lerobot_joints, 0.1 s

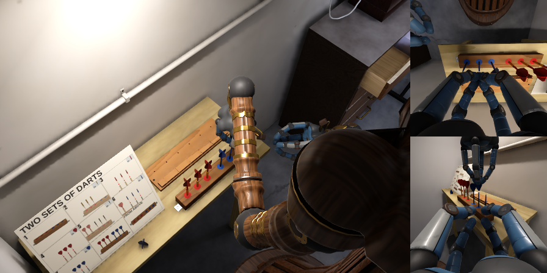R joints 27 -13 16 71 88 -98 13, 414 -232 110, 57 82 -2, 57 -42 -71, 24, tips 0 -21 179, 22 0 179, 0 22 179, -22 0 179. L joints -17 13 -24 94 6 -106 -4, 519 -85 173, 0 0 -100, -69 72 0, 4, tips 0 12 178, 12 0 178, 0 -11 178, -12 0 178. Torso joints 712. Base. Camera 46 576 1431, 37 -40 -84, -70 -71 3
{"right_j1.pos": 27.2, "right_j2.pos": -13.1, "right_j3.pos": 16.4, "right_j4.pos": 71.4, "right_j5.pos": 88.1, "right_j6.pos": -98.4, "right_j7.pos": 13.2, "right_grip.pos": 12, "right_thumb_x.pos": 0.0, "right_thumb_y.pos": -21.4, "right_thumb_z.pos": 178.8, "right_index_x.pos": 21.9, "right_index_y.pos": 0.0, "right_index_z.pos": 179.2, "right_middle_x.pos": 0.2, "right_middle_y.pos": 21.7, "right_middle_z.pos": 179.0, "right_ring_x.pos": -21.9, "right_ring_y.pos": 0.0, "right_ring_z.pos": 179.0, "left_j1.pos": -16.6, "left_j2.pos": 13.1, "left_j3.pos": -24.0, "left_j4.pos": 94.1, "left_j5.pos": 5.7, "left_j6.pos": -105.8, "left_j7.pos": -4.5, "left_grip.pos": 2, "left_thumb_x.pos": 0.0, "left_thumb_y.pos": 12.1, "left_thumb_z.pos": 178.2, "left_index_x.pos": 11.6, "left_index_y.pos": 0.2, "left_index_z.pos": 178.4, "left_middle_x.pos": -0.1, "left_middle_y.pos": -11.5, "left_middle_z.pos": 177.9, "left_ring_x.pos": -11.9, "left_ring_y.pos": 0.4, "left_ring_z.pos": 178.0, "t1.pos": 711.9, "forward.pos": 0.0, "left.pos": 0.0, "turn_left.pos": 0.0}

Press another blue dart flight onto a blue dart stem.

{"right_j1.pos": 27.2, "right_j2.pos": -13.1, "right_j3.pos": 16.5, "right_j4.pos": 71.3, "right_j5.pos": 88.1, "right_j6.pos": -98.4, "right_j7.pos": 13.2, "right_grip.pos": 12, "right_thumb_x.pos": 0.0, "right_thumb_y.pos": -21.2, "right_thumb_z.pos": 178.8, "right_index_x.pos": 21.8, "right_index_y.pos": 0.0, "right_index_z.pos": 179.4, "right_middle_x.pos": 0.2, "right_middle_y.pos": 21.3, "right_middle_z.pos": 179.0, "right_ring_x.pos": -22.3, "right_ring_y.pos": 0.0, "right_ring_z.pos": 179.2, "left_j1.pos": -16.5, "left_j2.pos": 13.1, "left_j3.pos": -24.0, "left_j4.pos": 93.5, "left_j5.pos": 5.7, "left_j6.pos": -105.1, "left_j7.pos": -5.1, "left_grip.pos": 0, "left_thumb_x.pos": 0.0, "left_thumb_y.pos": 3.0, "left_thumb_z.pos": 172.9, "left_index_x.pos": -2.4, "left_index_y.pos": 0.9, "left_index_z.pos": 170.3, "left_middle_x.pos": 0.1, "left_middle_y.pos": 1.9, "left_middle_z.pos": 169.6, "left_ring_x.pos": 1.0, "left_ring_y.pos": 0.6, "left_ring_z.pos": 170.6, "t1.pos": 711.9, "forward.pos": 0.0, "left.pos": 0.0, "turn_left.pos": 0.0}
